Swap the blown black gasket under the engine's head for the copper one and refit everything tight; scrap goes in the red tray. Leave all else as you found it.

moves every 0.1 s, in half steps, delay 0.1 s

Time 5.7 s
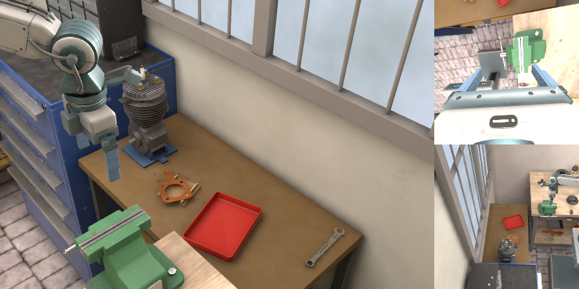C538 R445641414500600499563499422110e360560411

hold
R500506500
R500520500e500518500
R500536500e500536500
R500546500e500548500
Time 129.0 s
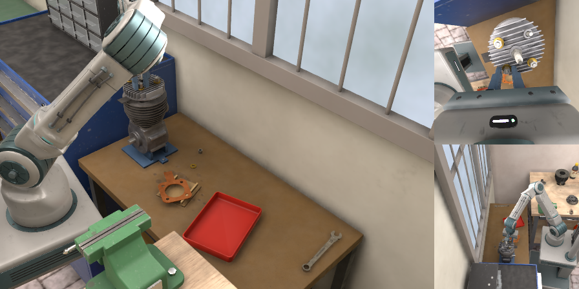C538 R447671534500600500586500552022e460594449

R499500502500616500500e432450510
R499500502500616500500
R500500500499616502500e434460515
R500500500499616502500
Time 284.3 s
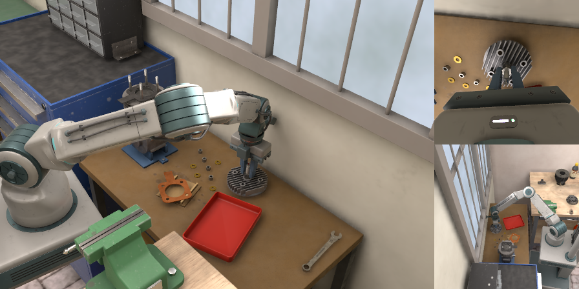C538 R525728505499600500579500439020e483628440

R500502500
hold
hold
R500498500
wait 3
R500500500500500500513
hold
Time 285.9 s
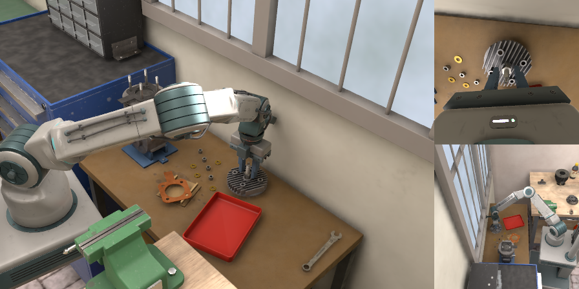C538 R525727505500600500579500439033e482627440

R498442499
R500430500
R500422500e480466490
R497406501500502500500e477460489
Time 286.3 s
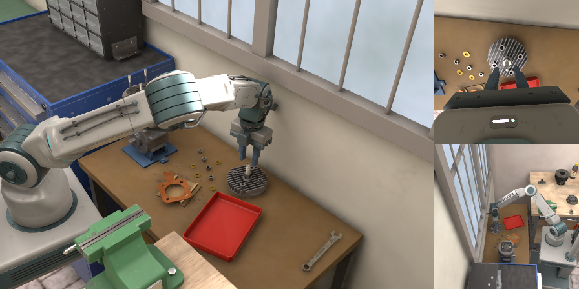C538 R525716505500600500579500439033e479621439

R493394502500504500500e471452491
R485386505500504500500e465444497
R476388508500504500500e461444500
R461392511500504500500e457444500
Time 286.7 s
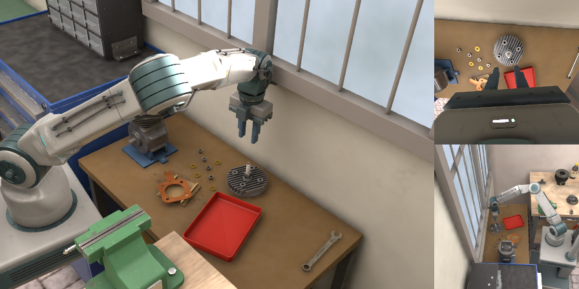C538 R523692506500600500577500437033e473611438

R449398516500506500540e454444502
R432410521499506502540
R420422524499506502526
R407438528
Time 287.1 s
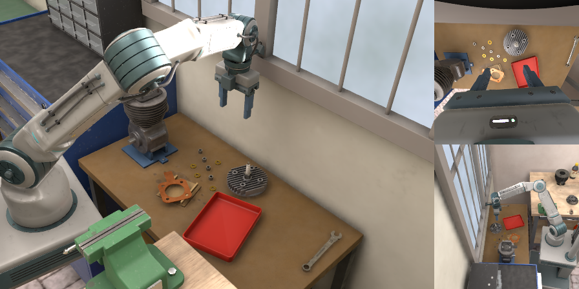C538 R512672509500600500575500434073e464599438

R400452532500504500500e447452505
R395468532499504502500
R393478531499506502500
R390488534
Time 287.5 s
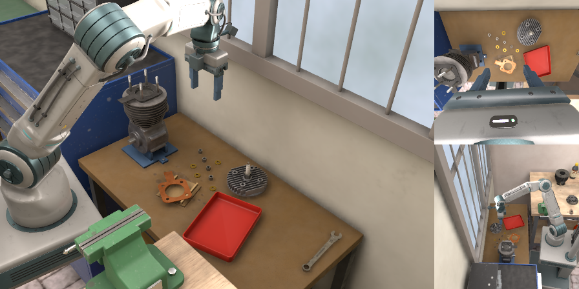C538 R494664515500600500573500432074e452589439

R388494534500504500500e449466515
R388498534500504500500
R390500534499504502500
R390500534499504502500
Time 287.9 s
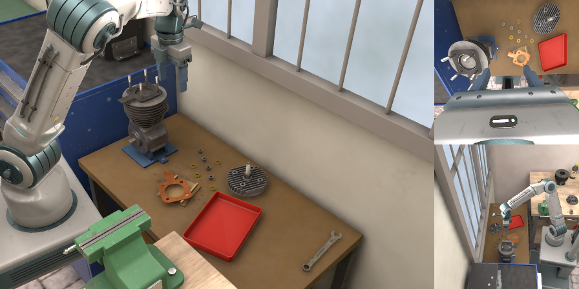C538 R469662523501600500571500429074e441581442

R390500534e455478523
R389500532500504500500e456480524
R393502533
R414516527499504502500
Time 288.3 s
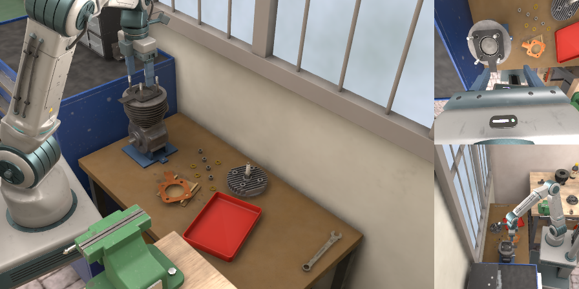C538 R446662530501600500569499427074e431576447

R439530519
R470528510502502501500
R490518503
hold
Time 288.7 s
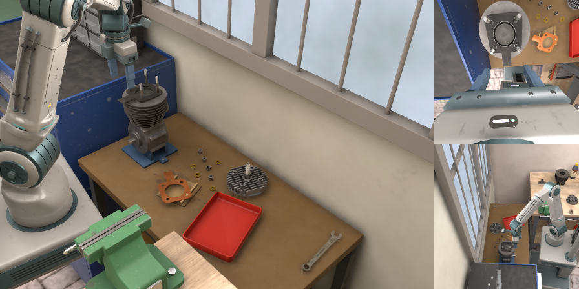C538 R435667534500600500567500426074e427575452

hold
hold
R500500500
hold
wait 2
